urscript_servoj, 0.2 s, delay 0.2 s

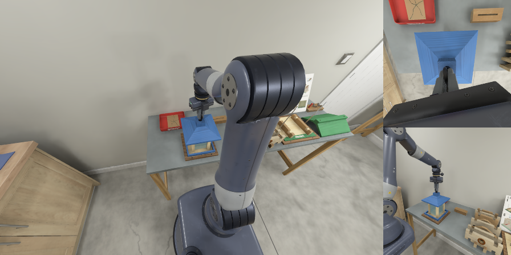R joints 1 22 87 0 71 165, 478 -9 276, 0 0 -100, 24 -97 0, 8. Torso joints 595. Base. Head -12 50. Camera 16 137 756, 63 -13 -77, -21 -98 0
servoj([0.0210, 0.3883, 1.5177, -0.0018, 1.2381, 2.8759])
rq_move(237)
set_torso([0.595])
set_base([0.000, 0.000, 0.0000])
set_head([-0.2087, 0.8725])

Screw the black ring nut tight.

servoj([0.0219, 0.3878, 1.5199, -0.0029, 1.2366, 2.6366])
rq_move(144)
set_base([0.000, 0.000, -0.0005])
set_head([-0.2097, 0.8711])
